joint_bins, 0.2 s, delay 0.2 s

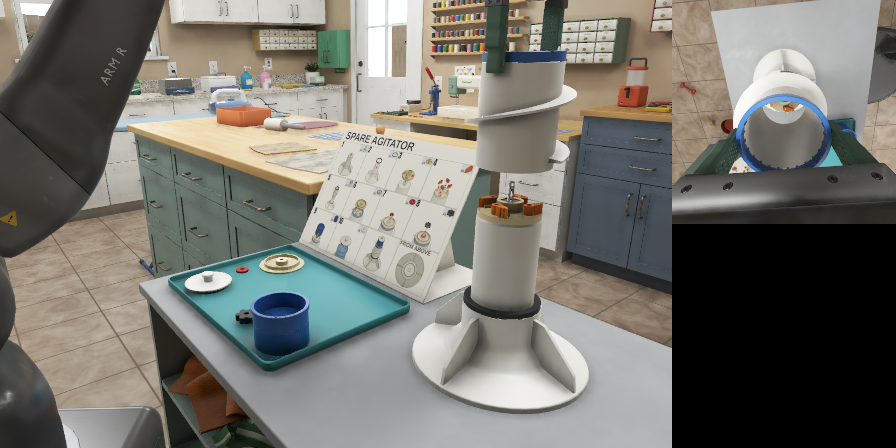R joints 55 45 31 0 104 89, 371 -557 425, 0 0 -100, -59 81 0, 98. Torso joints 453. Base. Camera -296 -319 437, 95 0 -31, -1 -100 -2

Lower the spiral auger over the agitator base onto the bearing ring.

128 128 133 128 123 128 203 128 128 128 128
